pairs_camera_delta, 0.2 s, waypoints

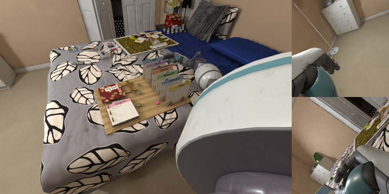R 141 -273 956, -94 24 -24, -34 -67 66, 9, tips 21 43 153, 33 73 154, 9 73 155. L -712 202 115, 0 71 71, 87 35 -35, 119, tips 22 14 152, 30 -130 154, 6 -130 154. Base. Head -60 45. Camera 1298, 0 -71 -71

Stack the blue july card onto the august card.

R: position x=-6 y=+2 z=-2 rotation rx=+0.0 ry=-0.1 rz=+0.0 grip=-1 thumb thumb_x=+0 thumb_y=+0 thumb_z=+0 index index_x=+0 index_y=+0 index_z=+0 middle middle_x=+0 middle_y=+0 middle_z=+0 | L: position x=+0 y=+0 z=+0 | base forward=+0 left=+0 turn_left=+0.0 | head pan=+0.1 tilt=+0.0
